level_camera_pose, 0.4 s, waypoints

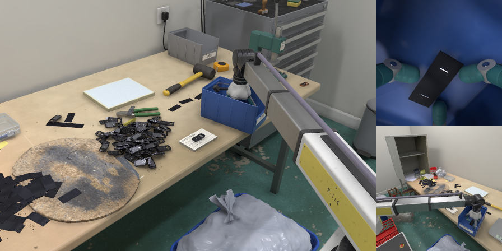R 243 774 1347, 1 100 0, 52 -1 85, 49, tips 0 -32 133, 28 16 132, -28 16 132. Camera 781, 3 53 85, 100 -6 0
R561693587501600500552499585049t500500500i500500500m500500500

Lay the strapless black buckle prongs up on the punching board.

R561670587501600500552499585048
